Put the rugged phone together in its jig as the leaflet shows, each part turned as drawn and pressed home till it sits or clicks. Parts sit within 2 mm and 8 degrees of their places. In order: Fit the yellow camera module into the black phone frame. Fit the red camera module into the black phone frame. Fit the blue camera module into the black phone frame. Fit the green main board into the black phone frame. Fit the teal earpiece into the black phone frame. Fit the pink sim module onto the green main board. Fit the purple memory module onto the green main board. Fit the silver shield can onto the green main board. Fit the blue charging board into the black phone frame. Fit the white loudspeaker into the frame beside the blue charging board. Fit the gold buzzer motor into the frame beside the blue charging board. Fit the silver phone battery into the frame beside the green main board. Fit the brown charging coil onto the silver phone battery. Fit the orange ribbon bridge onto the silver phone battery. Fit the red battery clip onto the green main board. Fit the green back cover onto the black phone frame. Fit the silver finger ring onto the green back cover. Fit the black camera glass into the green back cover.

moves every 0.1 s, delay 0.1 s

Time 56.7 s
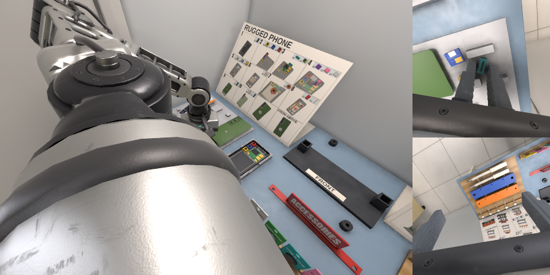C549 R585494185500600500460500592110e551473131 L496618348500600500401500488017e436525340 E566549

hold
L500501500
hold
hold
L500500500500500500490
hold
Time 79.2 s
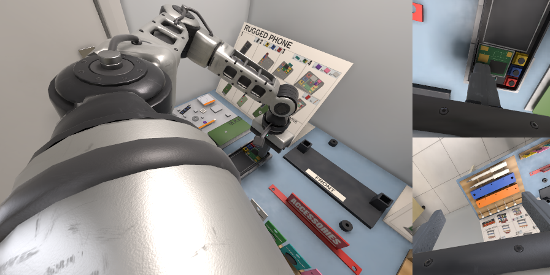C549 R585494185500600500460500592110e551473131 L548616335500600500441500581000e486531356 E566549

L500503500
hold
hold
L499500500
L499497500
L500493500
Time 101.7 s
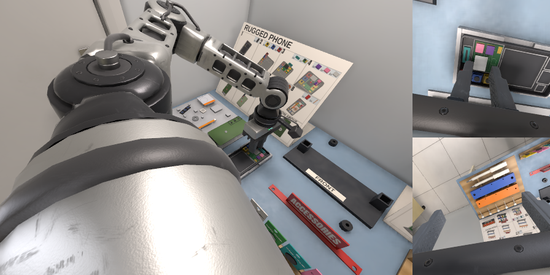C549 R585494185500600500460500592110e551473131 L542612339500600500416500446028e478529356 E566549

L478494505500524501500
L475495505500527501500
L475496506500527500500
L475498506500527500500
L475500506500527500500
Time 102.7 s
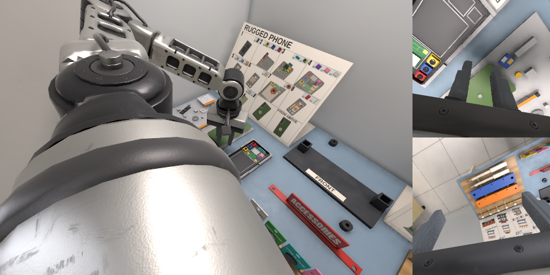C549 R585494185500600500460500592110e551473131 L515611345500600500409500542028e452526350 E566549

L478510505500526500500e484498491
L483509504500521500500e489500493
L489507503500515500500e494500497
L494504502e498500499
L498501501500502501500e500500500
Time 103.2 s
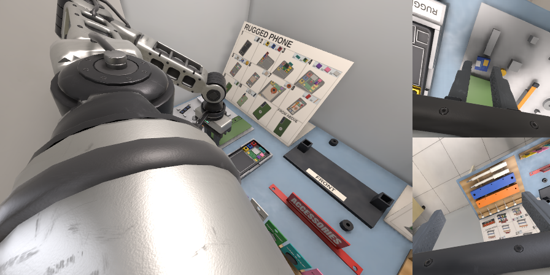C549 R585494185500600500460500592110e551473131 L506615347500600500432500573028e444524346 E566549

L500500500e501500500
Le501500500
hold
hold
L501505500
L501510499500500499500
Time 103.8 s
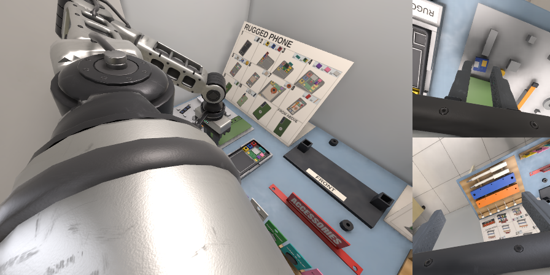C549 R585494185500600500460500592110e551473131 L506615347499600500432500573028e444524346 E566549

L500510500
L500507500
L500504500
hold
hold
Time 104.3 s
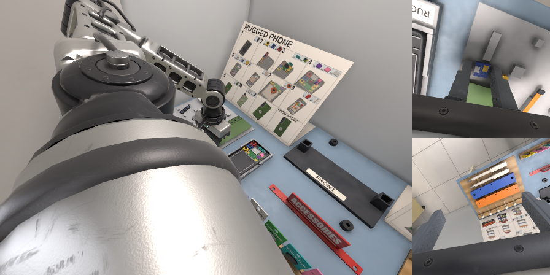C549 R585494185500600500460500592110e551473131 L506619347500600500432500573028e446524347 E566549

hold
L500500500500500500489
hold
hold
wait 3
L500493500
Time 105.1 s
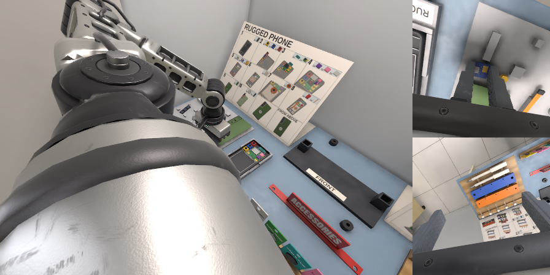C549 R585494185500600500460500592110e551473131 L506619347500600500432500573019e446524347 E566549

L500487501
L502489508
L506495516
L510498527
L512498536
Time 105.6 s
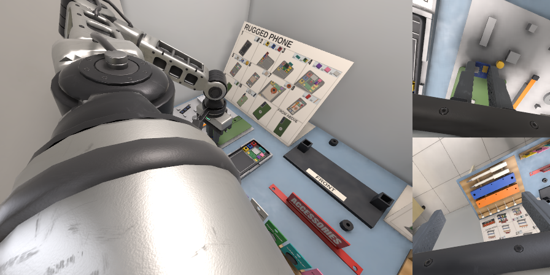C549 R585494185500600500460500592110e551473131 L508615352500600500432500573019e445524346 E566549

L513498539
L514500539
L514501540
L513501538
L510502530e519501507
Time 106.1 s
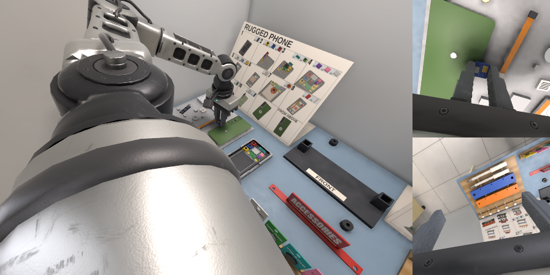C549 R585494185500600500460500592110e551473131 L515615374500600499432500573019e454526351 E566549

L507503520501500500500e515500505
L503507510e510500503
L500511503e506501503
L500509501
L501505500
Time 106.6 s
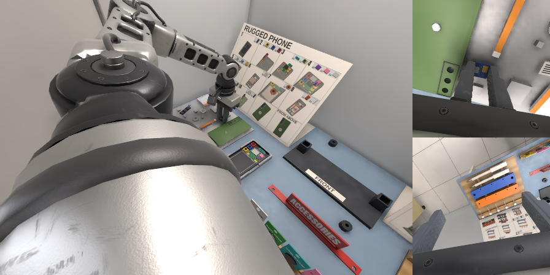C549 R585495185500600500460500592110e551473131 L518619381500600500432500573019e462528353 E566549

hold
hold
hold
L500500500500500500508
hold
hold
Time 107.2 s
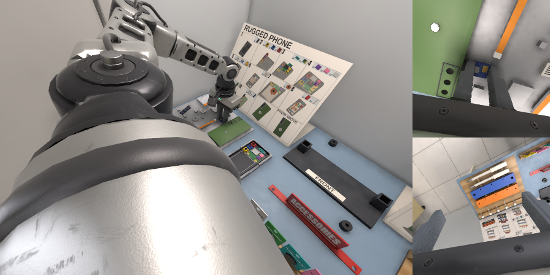C549 R585494185500600500460500592110e551473131 L518620381500600500432500573028e463528353 E566549

hold
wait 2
L500496500
L499490500
L500489500
L500494500
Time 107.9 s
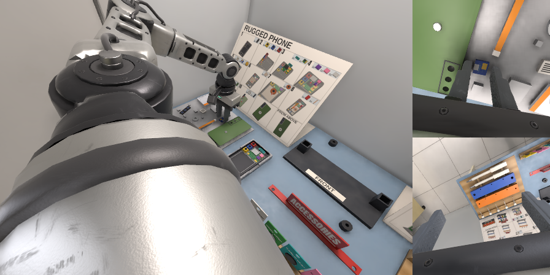C549 R585495185500600500460500592110e551473131 L518617381500600500432500573027e462527353 E566549

hold
hold
hold
L500500500500494500500
L500500500500487500500
L500499500500480500500
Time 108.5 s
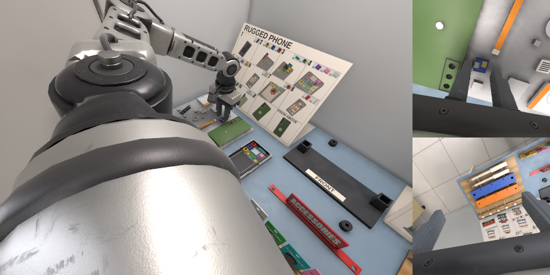C549 R585495185500600500460500592110e551473131 L518616381500600500429500571027e461527353 E566549

L500499500500474500500
L500499500500471500500
L501499500500471500500
L500499500500471500500
L500499500500471500500
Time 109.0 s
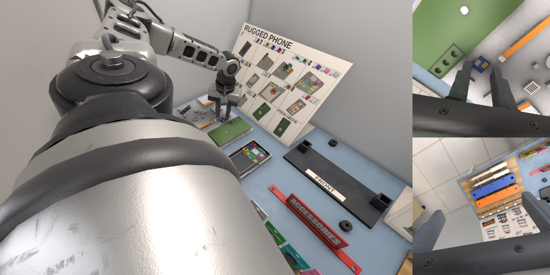C549 R585494185500600500460500592110e551473131 L518616381500600500405500530027e461527353 E566549

L500499500500471500500
L500499500500470500500
L500499500500470500500
L500499500500471500500
L500499500500471500500
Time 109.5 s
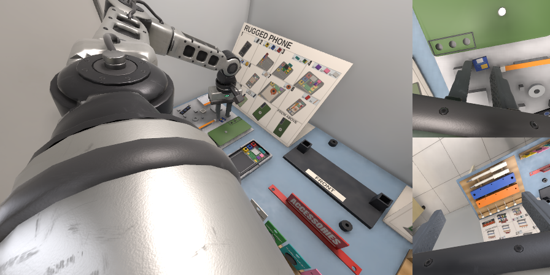C549 R585495185500600500460500592110e551473131 L518615381500600500404500474027e461527353 E566549

L500499500500472500500
L500500500500478499500
L500500500500485499500
L501500500500492500500
hold
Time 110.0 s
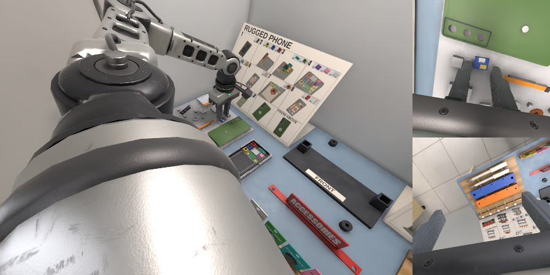C549 R585494185500600500460500592110e551473131 L518615381500600500425500434027e460527353 E566549

L500500500
L499500500500500500500
L500501500
L500507500
L500512500500501500500
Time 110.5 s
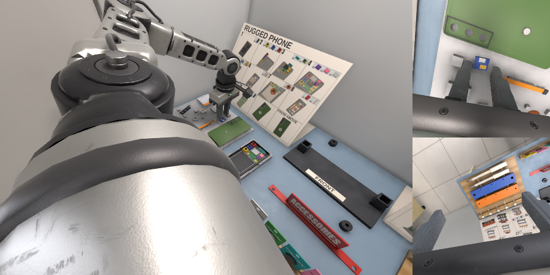C549 R585494185500600500460500592110e551473131 L518615381500600500426500432027e461527353 E566549

L500511500
L500507500
L500503500
L500502500
hold
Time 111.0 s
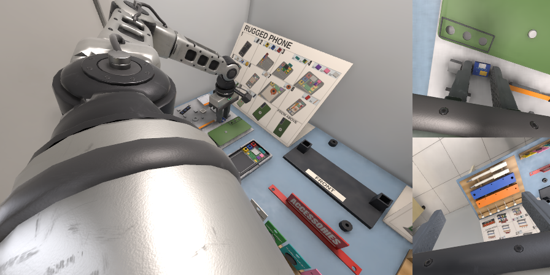C549 R585494185500600500460500592110e551473131 L518620381500600500426500433027e462528353 E566549

hold
hold
L500500500500500500491
hold
hold
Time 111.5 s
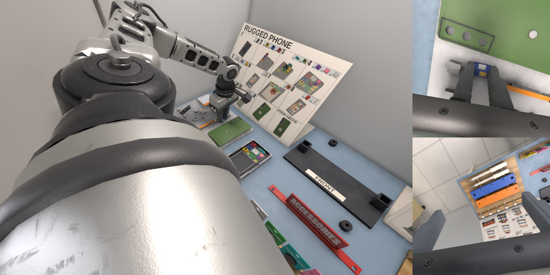C549 R585495185500600500460500592110e551473131 L518620381500600500426500433021e463528353 E566549

hold
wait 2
L500493500
L500487499500501500500
L500487493500506500500
L500490486500513500500
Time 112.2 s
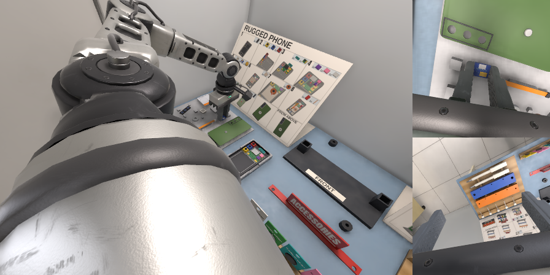C549 R585495185500600500460500592110e551473131 L518617380500600500425500434021e461528353 E566549

L501490476500521500500
L501489467500528500500
L501491463500531500500
L501494462499531501500
L501496461499531501500
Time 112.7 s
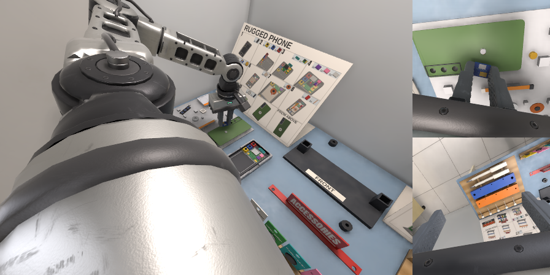C549 R585495185500600500460500592110e551473131 L518611365500600501403500476021e455526351 E566549

L501498461500531500500
L501499462500531500500
L501500462499532500500
L502502461499532500500
L502504461500531500500
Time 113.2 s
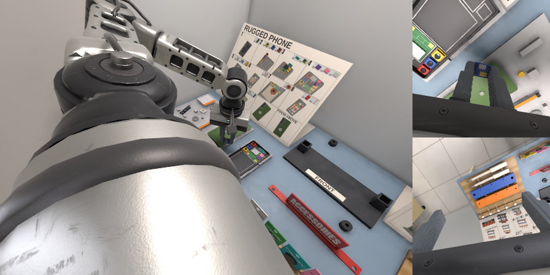C549 R585494185500600500460500592110e551473131 L519610343500600500407500537021e454526351 E566549

L501506462500531500500
L501508464499530500500
L501508472499523500500
L501506481500516500500
L500503490500508500500
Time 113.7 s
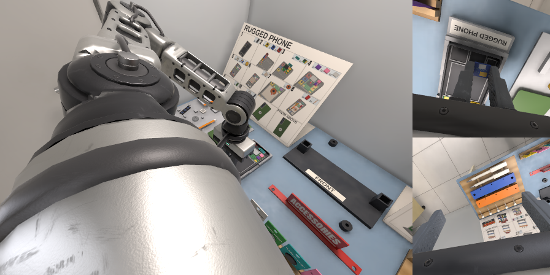C549 R585495185500600500460500592110e551473131 L520614325500600500438500578021e460529353 E566549

hold
hold
hold
L500505501500500500500
L500509501
L500507500
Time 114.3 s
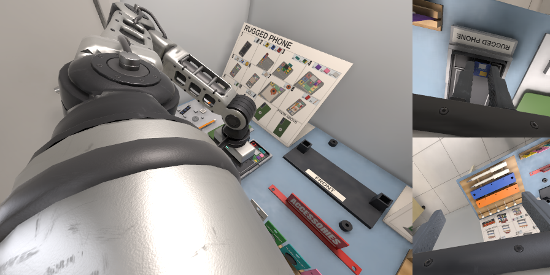C549 R585495185500600500460500592110e551473131 L520615323500600500441500581021e462530353 E566549

hold
L500501500
hold
hold
hold
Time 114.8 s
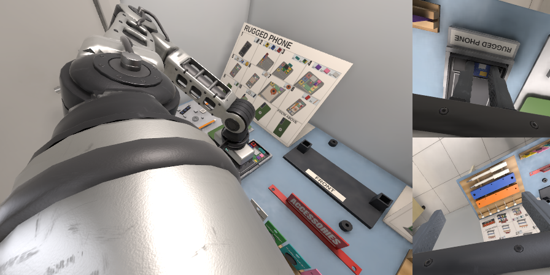C549 R585495185500600500460500592110e551473131 L520617323500600500441500581021e463530353 E566549

L500500500500500500504
hold
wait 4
L500499500
L500496500
L500495500
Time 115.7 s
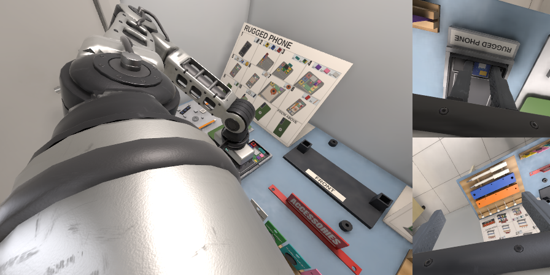C549 R585495185500600500460500592110e551473131 L520617323500600500441500581025e463530353 E566549

hold
hold
hold
L500500500500500500485
hold
hold
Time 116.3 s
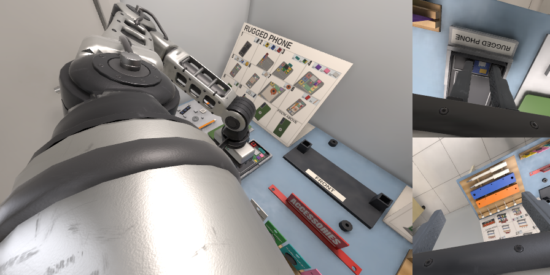C549 R585494185500600500460500592110e551473131 L520616323500600500441500581014e462530353 E566549

hold
L500501500
L500502500
L500502500
L500503500
L500503500
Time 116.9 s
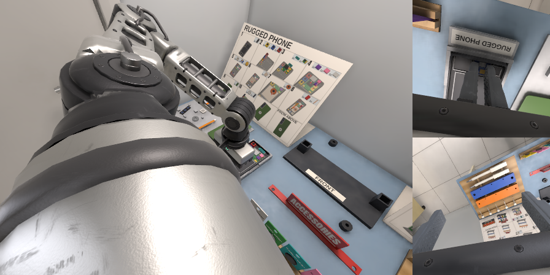C549 R585494185500600500460500592110e551473131 L520617323500600500441500581010e462530353 E566549

L500502500
L500503500
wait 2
L499500500
L499497500
L500492500
L500488500
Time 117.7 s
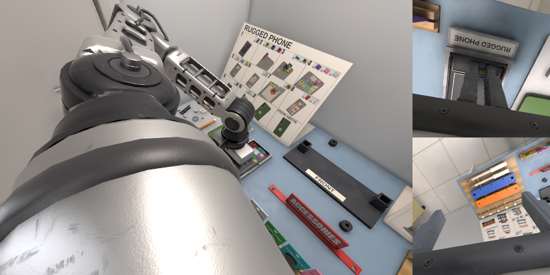C549 R585495185500600500460500592110e551473131 L519617323500600500441500581010e462530353 E566549

L500492500
hold
L500500500
hold
L500499501500500500520
L498497508
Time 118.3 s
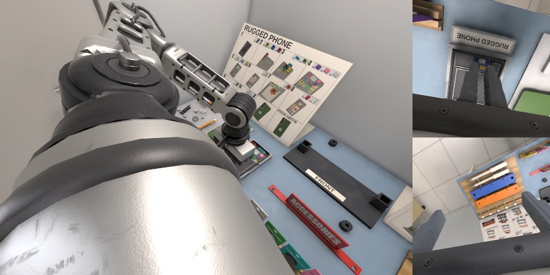C549 R585494185500600500460500592110e551473131 L519613323500600500441500581010e461529353 E566549

L495494519500499500500
L491492532
L488492542500498500500
Re500500500 L486494546500497500500e476494489
L486496547500497500500
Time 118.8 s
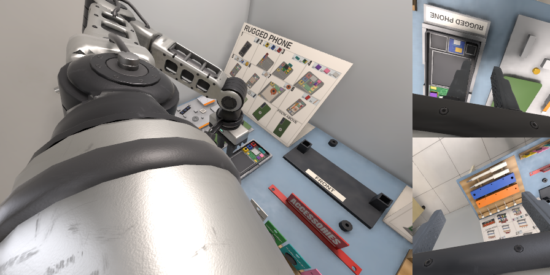C549 R585494185500600500460500592110e551473131 L516610337500600500440500580030e452525350 E566549

L486498547500498500500
L485500547501498500500
L486501547501497500500
L486503547
L486505547500498500500
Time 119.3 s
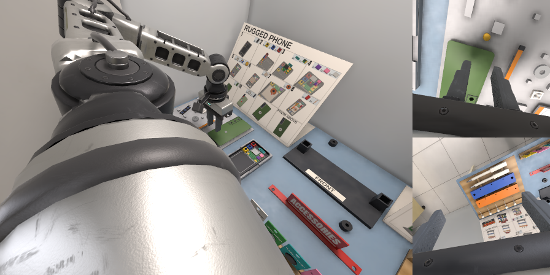C549 R585494185500600500460500592110e551473131 L508609363500600500436500577030e445523346 E566549

L486507546500497500500
L487509545501497501500
L487512544501498501500
L490512534501498500500
L493510522
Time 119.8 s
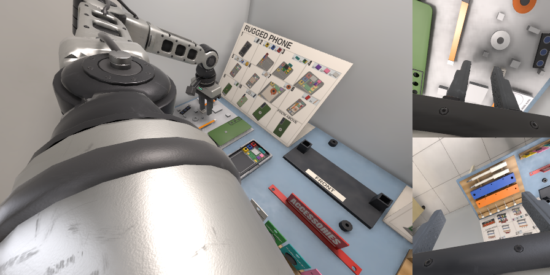C549 R585494185500600500460500592110e551473131 L500614388500600499432500574030e451525349 E566549

L496505511
hold
hold
hold
L500503500
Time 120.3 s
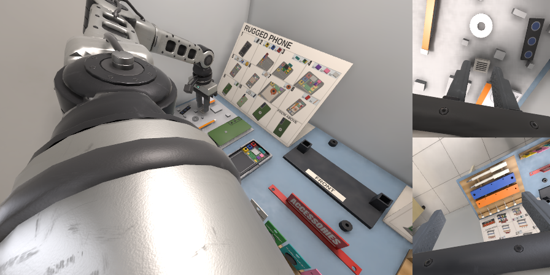C549 R585494185500600500460500592110e551473131 L498616394500600500432500573030e453526350 E566549

L500506500
L501507500
L501506500
L500504500
L499502500500499500500
